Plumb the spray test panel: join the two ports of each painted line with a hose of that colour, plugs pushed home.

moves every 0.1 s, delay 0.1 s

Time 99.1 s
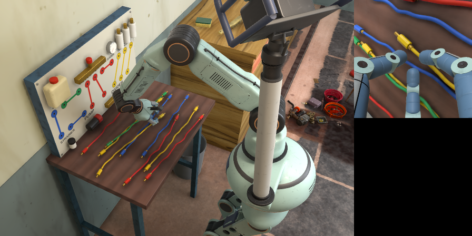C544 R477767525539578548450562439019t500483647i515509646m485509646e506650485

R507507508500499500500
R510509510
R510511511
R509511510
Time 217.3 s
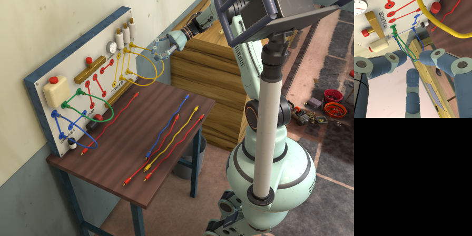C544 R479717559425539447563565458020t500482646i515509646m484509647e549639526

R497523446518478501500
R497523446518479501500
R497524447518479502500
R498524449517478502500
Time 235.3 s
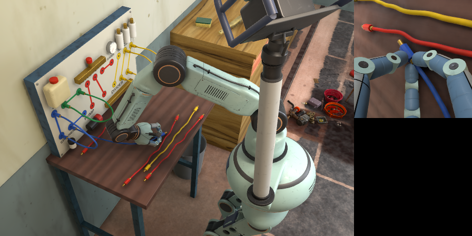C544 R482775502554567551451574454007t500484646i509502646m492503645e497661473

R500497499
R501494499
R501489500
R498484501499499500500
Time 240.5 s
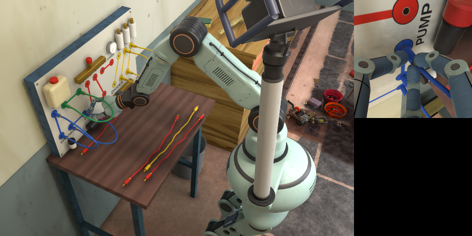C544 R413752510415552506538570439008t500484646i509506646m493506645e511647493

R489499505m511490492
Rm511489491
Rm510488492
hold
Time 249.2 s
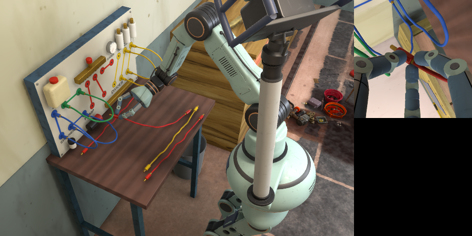C544 R445738502425535443566551445011t500482646i511504647m490504647e526641509

R479472532480521495500m503499499
R471471527481519496500m505499499
R466474520484515497500m507498498
R468484516491509498500m507498498
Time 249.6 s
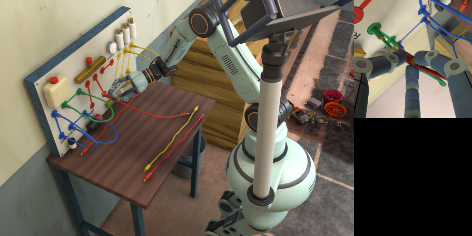C544 R434726516413527458549527417011t500482646i511504647m491504647e527639508

R475494512497504499500m507498498
R484500508i497500499
R492501505m507498497
R497501502m507498497
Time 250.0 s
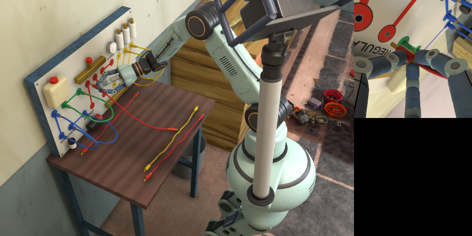C544 R424723521412526461545521413010t500482646i512504647m494503647e524642509

hold
hold
hold
hold
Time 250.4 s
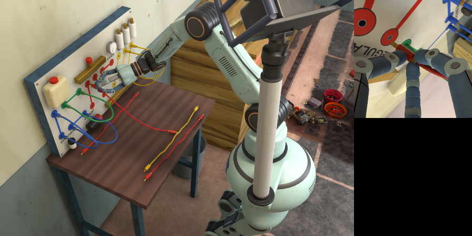C544 R424723521412526461544521413009t500482646i513504647m494503647e524642509

R499500500499498498500
R497500501498497495500
R495500502498498495500
R495499503499499497500
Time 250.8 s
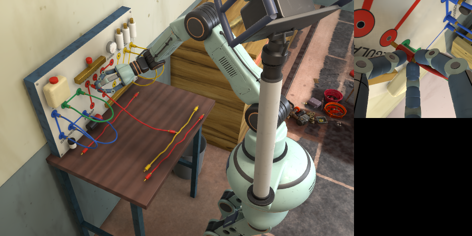C544 R423723521414529458548518414009t500482646i513504647m494503647e524643509

R495499503
R495500503
R496500502
Rm507498497
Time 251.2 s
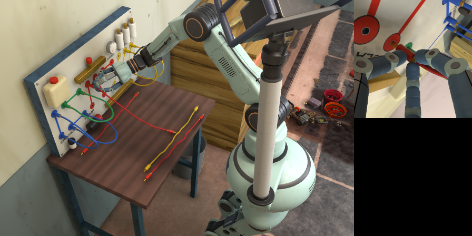C544 R421723522415531458549517414009t500482646i513504647m495504647e523644510

R499500501m508498497
hold
Rm508497497
Rm508497497
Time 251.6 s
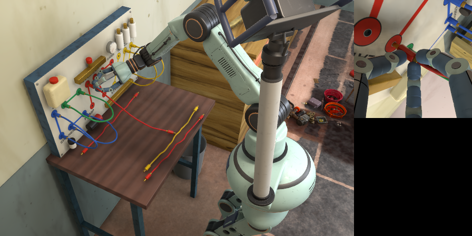C544 R421723522415530458549517414010t500482646i514505648m496505648e523644510

Rm509497497
R498499501
R497498502
R496498504m508497496
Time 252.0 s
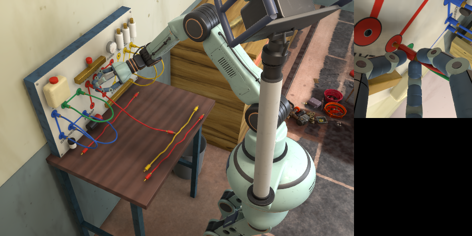C544 R420723522415530458549517414011t500482646i515506649m498505648e523644510

R496498505m509497496
R495498506
R494498506m509496496
R493500505
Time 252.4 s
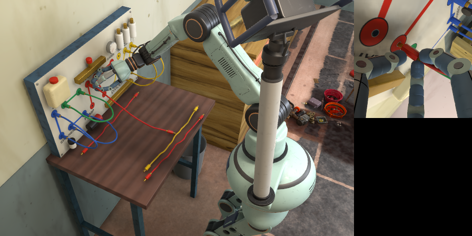C544 R419722524415531457549517414014t500482646i516509649m499508649e523645510

R493500504m509495496
R492500504i491495497m508493496
R492500504m507491496
R492501504i490493497
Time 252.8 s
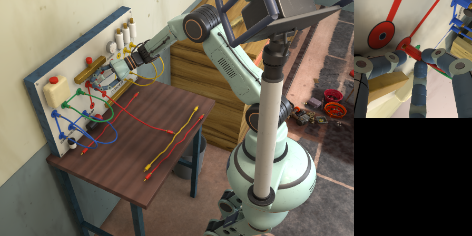C544 R418721525415531457549516414019t500482646i517513650m500513650e522645511

R491501503m506488496
Ri491493497m507490495
hold
R492502502500501501500
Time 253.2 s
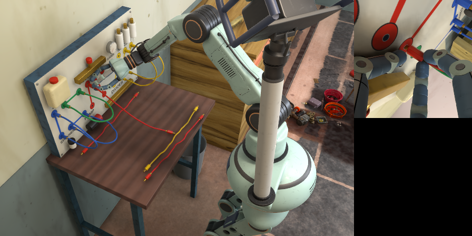C544 R418721525415531457549516415021t500482646i517515651m501515650e522646511

hold
hold
R492501502
R491500502
R491499503
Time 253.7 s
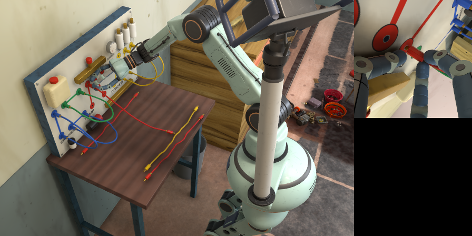C544 R418721526415531456550516415022t500482646i517516651m500516650e522646511

R490499503
R490499503
R490499503
hold
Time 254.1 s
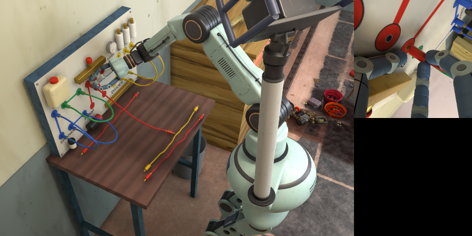C544 R418721526415531457549516415023t500483646i518517651m501517649e522646511

hold
R490499504
R489498504
R489497505
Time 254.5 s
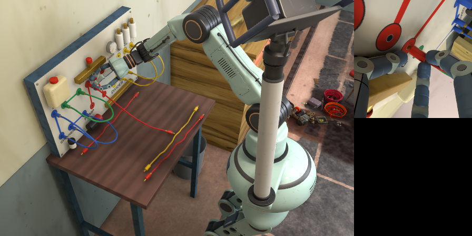C544 R418720526415531457549515414023t500484646i518518651m501517649e522646511

R489497505
hold
hold
R489498505
R488498506
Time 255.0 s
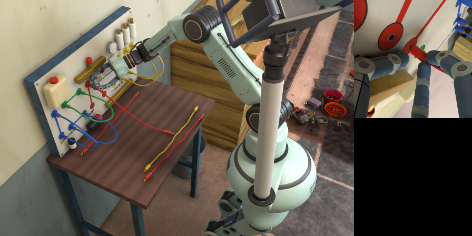C544 R417720526415530457548515414023t500486646i518519651m501518649e522646511

R488497507
R488497507
hold
hold
R488497508
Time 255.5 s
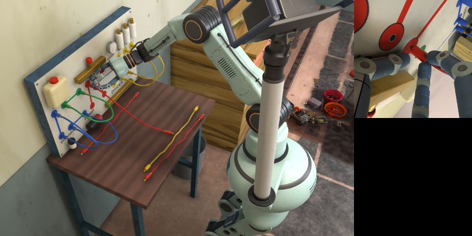C544 R417720526414530458548515414023t500487645i518519651m501518649e522646511

hold
R488497508
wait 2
R489497507t500494502i496489494m482490496
R490497507t500492502i495487493m478490495
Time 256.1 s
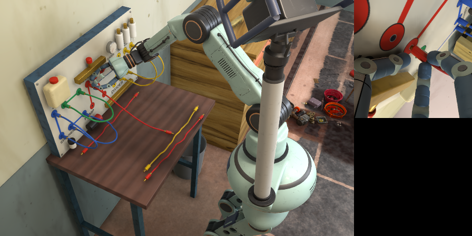C544 R417720527414530458548515414022t500488645i518520651m501519649e522646512

R492498505t500491502i495486492m478491494
R495498503t500489503i495485494m492500500
R498498502t500489503i495484495m501501502
R500498502t500490502i495483495
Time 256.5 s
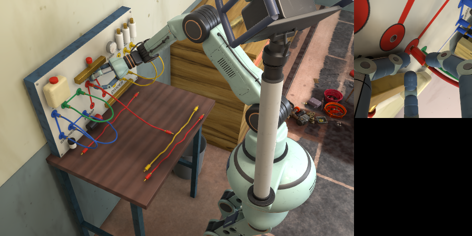C544 R417720526414530459547516413024t500485646i516516646m480508645e522645511

R502498503t500492501m504500501
R505498503t500492501i494490496
R509496504i500502502
R513494505t500496501i503507504
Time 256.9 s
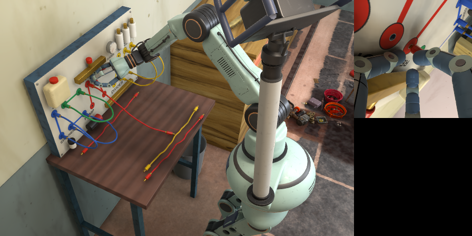C544 R420720527414530458548516414019t500477647i512500642m484508647e524644511

R518492507i503508504
R521491508t500501500
R518491506t500502500
R513492505t500502500i501501501
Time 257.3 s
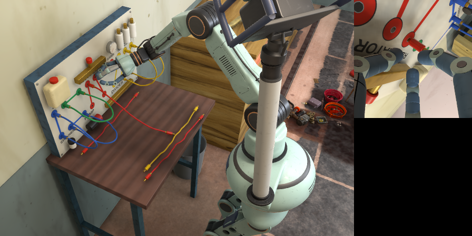C544 R426718530414529457548515414022t500478647i515508646m485508646e528641512

R507498502t500503500
Rt500503499
hold
hold
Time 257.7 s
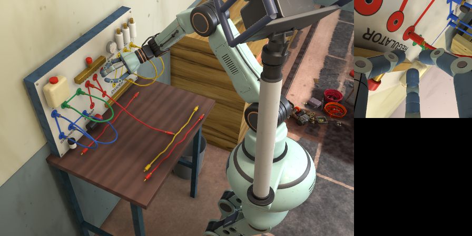C544 R429717531415530458548516414020t500481647i516508647m485508646e529640512

R497502498501502501500t500501500
R494504495501504502500
R491508492502507504500
R488511489503510505500
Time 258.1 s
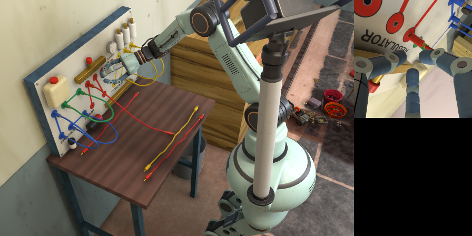C544 R427718530412529461545518412020t500482647i516508647m485508646e528640510

R487512488503511505500
R488511489502510505500
R490509491501506503500
R492506493
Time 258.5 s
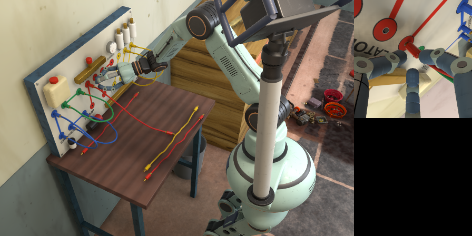C544 R422723525406523476530524408020t500482647i516508647m485508646e524641507

R495503495
R497501497
R498500498
hold
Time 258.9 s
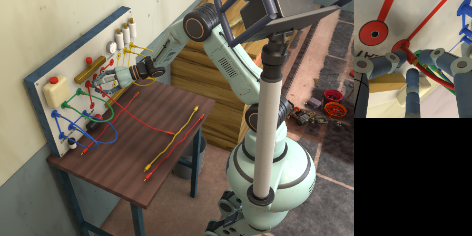C544 R420724523406523476529524408020t500482647i516508647m485508646e523642506

hold
hold
Ri490495497m510495497
hold
Ri490495497m510495497
